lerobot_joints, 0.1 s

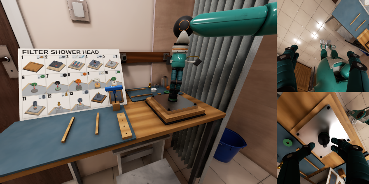R joints -15 84 25 114 86 -88 -96, 302 -504 100, 2 2 -100, -38 92 1, 42, tips 0 -30 146, 12 29 147, -12 29 146. L joints 122 78 -67 115 -53 101 -17, 342 184 389, 0 -7 -100, 4 -100 7, 126, tips 0 75 145, 12 -74 147, -12 -74 147. Torso joints 465. Base. Head -52 22. Camera 165 -73 251, 58 -73 -37, -78 -62 0
{"right_j1.pos": -15.5, "right_j2.pos": 83.7, "right_j3.pos": 25.4, "right_j4.pos": 113.8, "right_j5.pos": 86.2, "right_j6.pos": -88.4, "right_j7.pos": -95.9, "right_grip.pos": 33, "right_thumb_x.pos": 0.0, "right_thumb_y.pos": -29.9, "right_thumb_z.pos": 145.6, "right_index_x.pos": 11.5, "right_index_y.pos": 28.9, "right_index_z.pos": 146.9, "right_middle_x.pos": -11.5, "right_middle_y.pos": 28.8, "right_middle_z.pos": 146.5, "left_j1.pos": 122.2, "left_j2.pos": 78.5, "left_j3.pos": -67.0, "left_j4.pos": 115.4, "left_j5.pos": -52.6, "left_j6.pos": 101.0, "left_j7.pos": -16.5, "left_grip.pos": 100, "left_thumb_x.pos": 0.0, "left_thumb_y.pos": 75.1, "left_thumb_z.pos": 145.4, "left_index_x.pos": 11.5, "left_index_y.pos": -74.0, "left_index_z.pos": 146.6, "left_middle_x.pos": -11.5, "left_middle_y.pos": -74.0, "left_middle_z.pos": 146.6, "t1.pos": 464.9, "forward.pos": 0.0, "left.pos": 0.0, "turn_left.pos": 0.0, "pan.pos": -51.6, "tilt.pos": 21.9}

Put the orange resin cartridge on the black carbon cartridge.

{"right_j1.pos": -15.3, "right_j2.pos": 85.4, "right_j3.pos": 30.2, "right_j4.pos": 109.7, "right_j5.pos": 89.4, "right_j6.pos": -92.3, "right_j7.pos": -96.8, "right_grip.pos": 33, "right_thumb_x.pos": 0.0, "right_thumb_y.pos": -29.2, "right_thumb_z.pos": 145.6, "right_index_x.pos": 11.5, "right_index_y.pos": 28.3, "right_index_z.pos": 146.9, "right_middle_x.pos": -11.5, "right_middle_y.pos": 28.3, "right_middle_z.pos": 146.3, "left_j1.pos": 122.1, "left_j2.pos": 78.4, "left_j3.pos": -67.0, "left_j4.pos": 115.4, "left_j5.pos": -52.7, "left_j6.pos": 101.0, "left_j7.pos": -16.5, "left_grip.pos": 100, "left_thumb_x.pos": 0.0, "left_thumb_y.pos": 75.1, "left_thumb_z.pos": 145.4, "left_index_x.pos": 11.5, "left_index_y.pos": -74.0, "left_index_z.pos": 146.6, "left_middle_x.pos": -11.5, "left_middle_y.pos": -74.0, "left_middle_z.pos": 146.6, "t1.pos": 464.9, "forward.pos": 0.1, "left.pos": 0.0, "turn_left.pos": 0.0, "pan.pos": -51.5, "tilt.pos": 21.9}
